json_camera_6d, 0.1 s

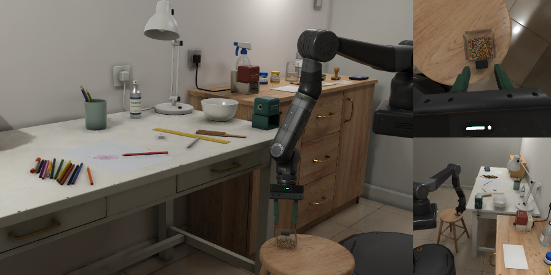R 260 278 1678, -6 98 -18, -100 -4 8, 47. Camera 1185, 3 -97 -25
{"arm": {"position": [0.260, 0.278, 1.678], "rotation": [-0.072, -0.185, -0.980, -0.996, -0.041, 0.081], "gripper": 0.047}}

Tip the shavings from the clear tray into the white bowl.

{"arm": {"position": [0.260, 0.303, 1.681], "rotation": [-0.063, -0.184, -0.981, -0.997, -0.039, 0.072], "gripper": 0.043}}
